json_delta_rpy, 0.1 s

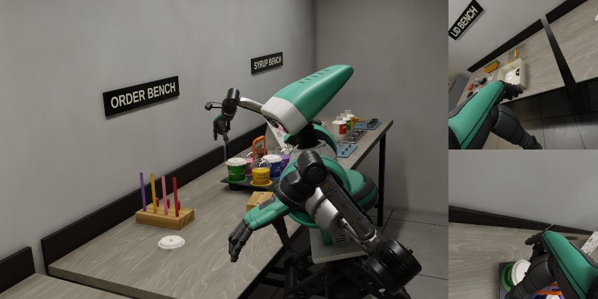R 429 -557 244, 0 1 -100, 54 -84 -1, 71, tips 15 -12 123, 15 104 124, 6 44 74, -10 40 66, -21 39 59. L 196 521 260, 0 0 -100, -100 0 0, 96, tips 15 12 123, 21 -106 124, 4 -106 125, -13 -107 122, -28 -104 102. Base. Camera 133 1493 751, 13 -96 -26, -99 -12 -5

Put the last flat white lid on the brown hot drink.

{"right": {"position": {"x": 11.2, "y": 21.8, "z": 0.4}, "rotation": {"roll": 0.0, "pitch": 0.0, "yaw": 2.0}}}
